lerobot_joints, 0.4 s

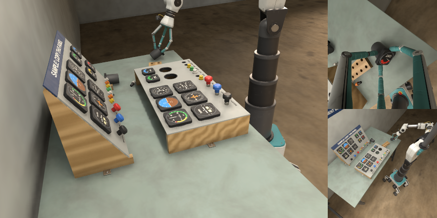R joints 59 64 -81 93 -108 46 5, 574 -284 863, 39 20 -90, -80 -41 -44, 49, tips 0 -22 195, 33 12 198, -33 12 198. Torso joints 458. Base. Camera 395 1267 1392, 10 -84 -53, -99 -7 -8
{"j1.pos": 59.0, "j2.pos": 64.3, "j3.pos": -81.3, "j4.pos": 93.5, "j5.pos": -107.8, "j6.pos": 45.7, "j7.pos": 5.2, "grip.pos": 28, "thumb_x.pos": 0.0, "thumb_y.pos": -22.1, "thumb_z.pos": 195.4, "index_x.pos": 33.0, "index_y.pos": 11.7, "index_z.pos": 198.3, "middle_x.pos": -33.1, "middle_y.pos": 11.7, "middle_z.pos": 198.3, "t1.pos": 458.0, "forward.pos": 0.0, "left.pos": 0.0, "turn_left.pos": 0.0}

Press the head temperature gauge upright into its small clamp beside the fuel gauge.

{"j1.pos": 71.2, "j2.pos": 41.2, "j3.pos": -85.7, "j4.pos": 65.4, "j5.pos": -100.1, "j6.pos": 79.2, "j7.pos": -1.9, "grip.pos": 19, "thumb_x.pos": 0.0, "thumb_y.pos": -19.1, "thumb_z.pos": 195.3, "index_x.pos": 8.5, "index_y.pos": 6.1, "index_z.pos": 192.8, "middle_x.pos": -8.1, "middle_y.pos": 5.7, "middle_z.pos": 192.3, "t1.pos": 459.2, "forward.pos": 0.0, "left.pos": -0.1, "turn_left.pos": 0.0}
